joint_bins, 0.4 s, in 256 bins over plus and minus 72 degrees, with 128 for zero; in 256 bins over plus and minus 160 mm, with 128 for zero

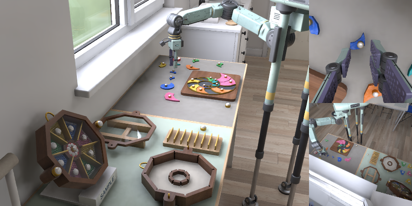R joints -7 105 -95 90 -74 86 20, 561 438 54, -1 -1 -100, 97 -24 -1, 30. Torso joints 570. Base. Camera -1047 1415 756, 79 -42 -45, -47 -88 0

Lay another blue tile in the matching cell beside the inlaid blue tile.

126 127 127 127 127 128 129 64 128 128 128 128
